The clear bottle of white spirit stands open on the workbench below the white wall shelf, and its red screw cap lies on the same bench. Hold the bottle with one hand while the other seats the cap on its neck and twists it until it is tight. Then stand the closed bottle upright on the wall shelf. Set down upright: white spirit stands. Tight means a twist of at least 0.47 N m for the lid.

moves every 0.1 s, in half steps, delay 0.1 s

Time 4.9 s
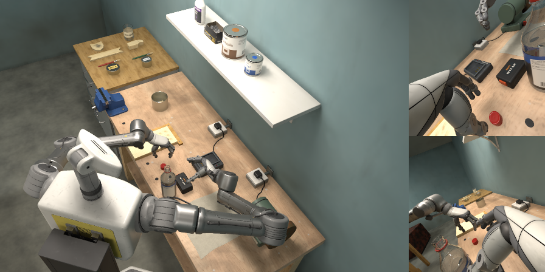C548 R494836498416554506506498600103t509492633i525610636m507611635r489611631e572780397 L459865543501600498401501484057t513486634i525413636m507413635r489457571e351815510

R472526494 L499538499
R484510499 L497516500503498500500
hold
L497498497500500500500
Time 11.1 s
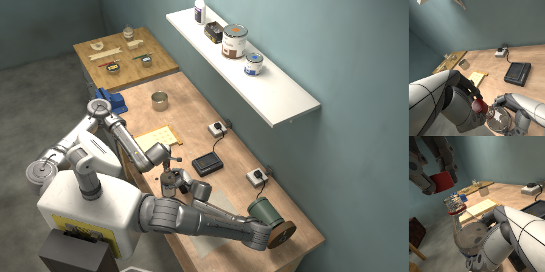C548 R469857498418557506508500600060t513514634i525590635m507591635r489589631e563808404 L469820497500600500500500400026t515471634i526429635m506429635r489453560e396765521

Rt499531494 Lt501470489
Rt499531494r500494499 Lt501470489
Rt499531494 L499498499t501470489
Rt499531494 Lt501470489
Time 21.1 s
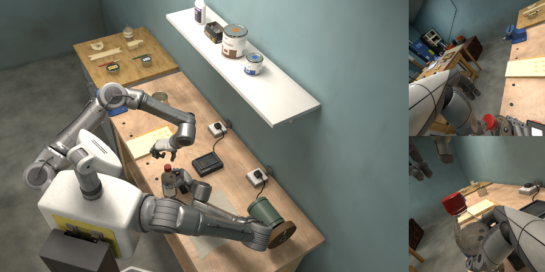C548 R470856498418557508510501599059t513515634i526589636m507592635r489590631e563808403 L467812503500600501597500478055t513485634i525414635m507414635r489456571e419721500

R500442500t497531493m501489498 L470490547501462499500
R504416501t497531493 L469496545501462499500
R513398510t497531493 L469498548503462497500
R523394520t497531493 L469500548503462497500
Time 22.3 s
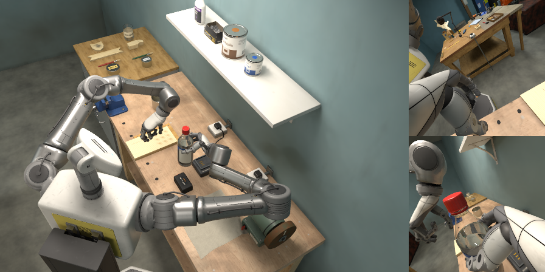C548 R492804515419557514518501598059t513515634i525589636m507592635r489590631e573758410 L450811534506599509581490558055t513485634i525414635m507414635r489456571e397727515

R547398513501524499500t496531493e493424470 L470498544506464492500
R544396504501524499500t496531493 L469498545507464490500
R540394494500522500500t496531493 L469500545506464489500
R535394487500522500500t496531493 L470498541506464489500
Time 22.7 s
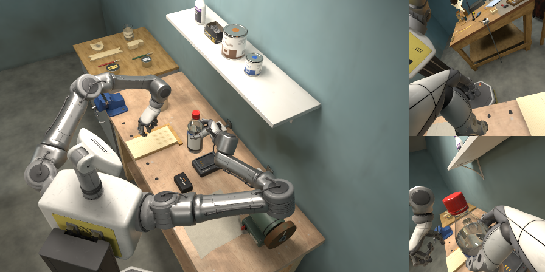C548 R502783519423557528534500594059t513515634i525589636m507591635r489590631e571742403 L444811545509599514562483577055t513485634i525414635m507414635r489456571e388729519

R534390483501522499500t496531493 L474498534506464489500
R531390477501524499500t496531493 L480498523504464487500
R527392470500522500500t496531493 L487498510506464486500
R526392466500522500500t496531493m500490499 L493498501507466484500
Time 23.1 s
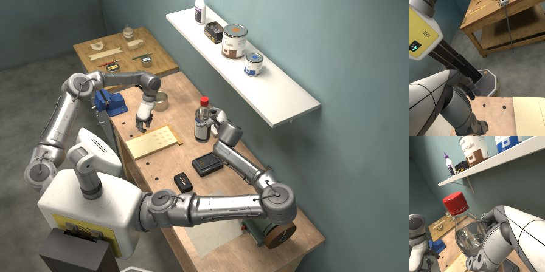C548 R510761516429557541550500587059t513515634i525589636m507591635r489590631e568732391 L440811552512597520537476590055t513485634i525414635m507414635r489456571e379731521

R524392465500522497500t496531493 L494498500507466484500
R523392460500522497500t496531493 L492498500504466484500e459496501
R520394458500522500500t496531493 L492498500504466482500
R518392456500522500500t496531493 L493498501506466480500
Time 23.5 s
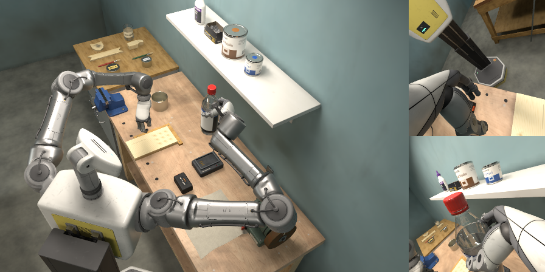C548 R516740508436558551563501578059t513515634i525589636m507592635r489590631e565729381 L439811553517594528510470595055t513485634i525414635m507414635r489456571e369729522

R518392456501522499500t496531493 L493500499504468479500
R518392456501522499500t496531493 L493500499504468479500
R518394456500524500500t496531493 L493500499504468479500
R518392456500524500500t496531493 L493498501504468479500
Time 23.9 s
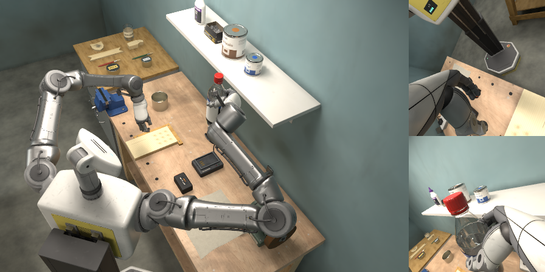C548 R521718499445557561575501566059t513515634i525589636m507592635r489590631e564727377 L439811554522590537482467593055t513485634i525414635m507414635r489456571e357728521

R517392455501522499500t496531493 L493500501504470479500
R520392458500522497500t496531493 L493500499504472476500
R530394465499522499500t496531493 L493500499506472475500
R542402477500522500500t496531493e498470544 L492498500504472473500
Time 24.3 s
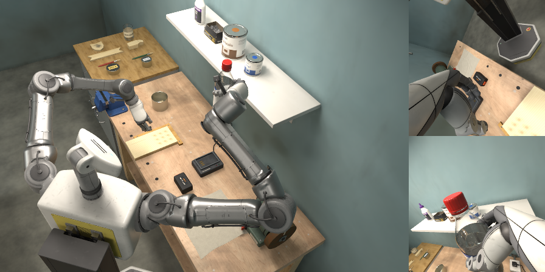C548 R527697491457558569585501553059t513515634i525589636m507592635r489590631e564724380 L439811554527585545457469585055t513485634i525414635m507414635r489456571e346729520

R564416496501524499500t496531493i499485498e497472540 L492500500504472473500
R581434513501524499500t495531493 L494500500504472473500
R592460533501524499500t495531493 L494502500504474473500
R596480548501524499500t495531493 L494500500504476470500
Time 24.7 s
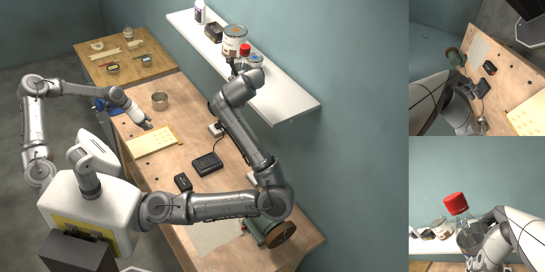C548 R542682491468558575592501539059t513515634i525589635m507592635r489590631e563719388 L438811555532578554435476572055t513485634i525414635m507414635r489456571e335732518

R596494554501526499500t495531493 L494502500504476470500
R593498554501526499500t495531493 L493502499504478470500
R590498554501524499500t495531493 L492500497504482476500
R585500551501522499500t495531493 L492498497503486480500
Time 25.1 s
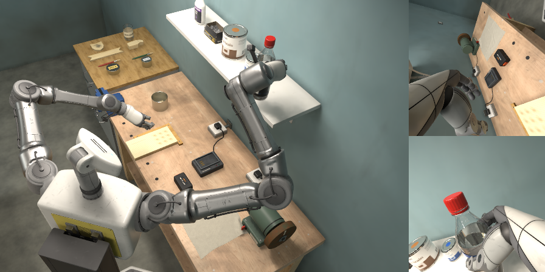C548 R563681502481558579597501523059t513515634i525589635m507592635r489590631e563718396 L438811556537569562420489559055t513485634i525414635m507414635r489456571e325739516

R571510543501516499500t495531493e499498530 L496498499503488483500
R552518530501510499500t495531493 L497500497503492489500
R528520514t495531493
R510518504t495531493 L496498496500500497500
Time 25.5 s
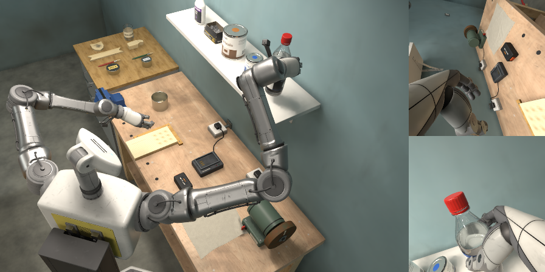C548 R577684510488558580599501514059t513515634i525589635m507592635r489590631e563718401 L437811557538565566415496553055t513485634i525414635m507414635r489456571e321744515

R500508500t495531493
Rt495531493
Rt495531493
Rt495531493
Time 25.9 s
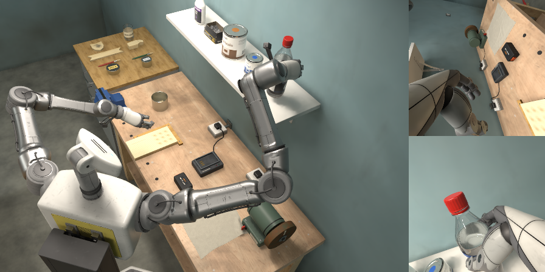C548 R578686510488558581599501514059t513515634i525589635m507592635r489590631e564719400 L437811556539564566415497553055t513485634i525414635m507414635r489456571e320746515

Rt495531493
R496496496t495531493
R494494494t495531493 L496498496
Rt495531493
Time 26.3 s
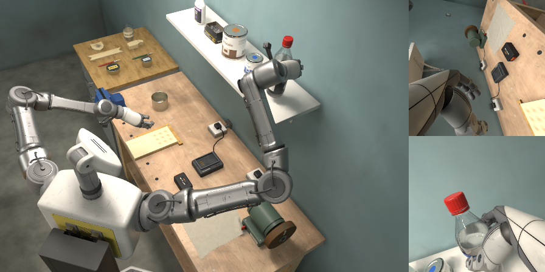C548 R578687511489558581599501514059t513515634i525589635m507592635r489590631e564719400 L437811557539564566415497553055t513485634i525414635m507414635r489456571e320746515

R494492494t495531493
Rt495531493
Rt495531493 L497498497
Rt495531493r500495499
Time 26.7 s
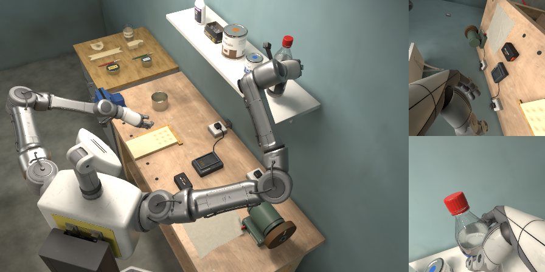C548 R578686510489558581599501514059t513515634i525589635m507592635r489590631e564719400 L437811556539564566415497553055t513485634i525414635m507414635r489456571e320746515

R494498497t495531493
R493502499t494531493
R494504500t494531493
R494504500t494531493
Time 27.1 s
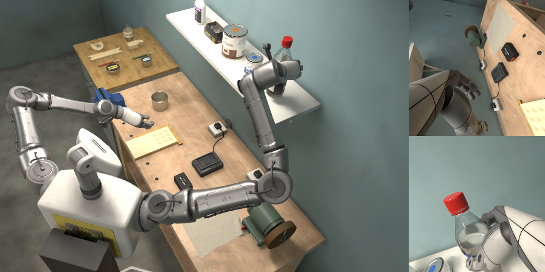C548 R578687511489558581599501514059t513515634i525589635m507592635r489590631e564719400 L437811556539564566415497553055t513485634i525414635m507414635r489456571e320746515

R494504500t494531493
R494506497t494531493
R496506496t494531493
R496504496t494531493
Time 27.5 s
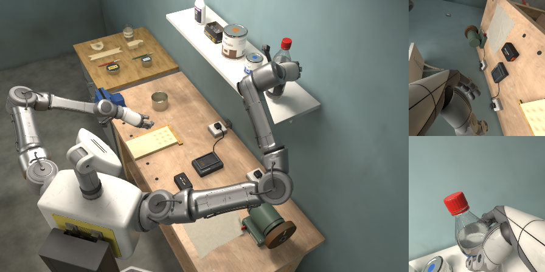C548 R578690511489558581599501514059t513515634i525589635m507592635r489590631e564720399 L437811556539564566415497553055t513485634i525414635m507414635r489456571e320746515

R496504496t494531493
R494506494t494531493
R496506496t494531493m500489498
R494504497t494531493
